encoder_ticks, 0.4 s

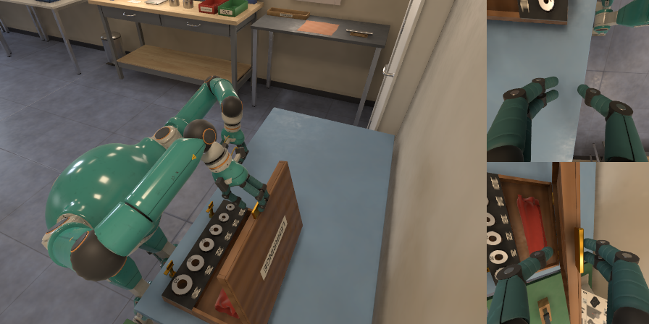R joints 156 51 -75 89 101 -94 75, 523 0 335, 48 12 -87, 88 -1 48, 44, tips 0 -31 145, 12 30 146, -12 30 147. L joints 137 114 -74 136 -58 101 -125, 320 320 157, 0 0 -100, -100 1 0, 29, tips 0 24 145, 12 -22 146, -12 -22 146. Torso joints 323. Base. Camera 702 -465 931, -29 68 -67, 92 40 0
3827,2623,1190,3066,3197,983,2896,44,0,-31,145,12,30,146,-12,30,147,3606,3350,1207,3596,1393,3203,621,29,0,24,145,12,-22,146,-12,-22,146,323,0,0,2048

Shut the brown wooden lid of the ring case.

3853,2612,1207,3215,3229,922,3063,43,0,-31,145,12,29,147,-12,29,147,3606,3350,1207,3597,1392,3203,621,30,0,24,146,12,-23,146,-12,-23,147,323,0,0,2048
